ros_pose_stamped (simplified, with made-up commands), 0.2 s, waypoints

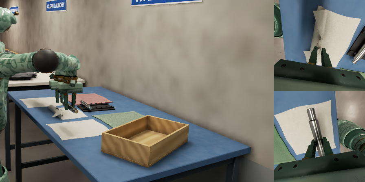R 397 -300 119, 0 0 -100, -100 -1 0, 23. L 449 5 76, 0 -1 -100, 100 0 0, 14. Base. Camera -99 -1630 496, 54 82 -20, 84 -54 6
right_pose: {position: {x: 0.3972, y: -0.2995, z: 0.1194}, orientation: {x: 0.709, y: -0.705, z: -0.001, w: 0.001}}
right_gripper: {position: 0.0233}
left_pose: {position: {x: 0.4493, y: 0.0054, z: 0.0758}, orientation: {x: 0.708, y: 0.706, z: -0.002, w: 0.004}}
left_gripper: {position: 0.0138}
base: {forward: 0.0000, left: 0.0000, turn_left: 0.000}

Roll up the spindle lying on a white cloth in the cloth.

right_pose: {position: {x: 0.3970, y: -0.2993, z: 0.1212}, orientation: {x: 0.709, y: -0.705, z: 0.000, w: 0.001}}
right_gripper: {position: 0.0133}
left_pose: {position: {x: 0.4467, y: 0.0056, z: 0.0748}, orientation: {x: 0.708, y: 0.706, z: -0.003, w: 0.003}}
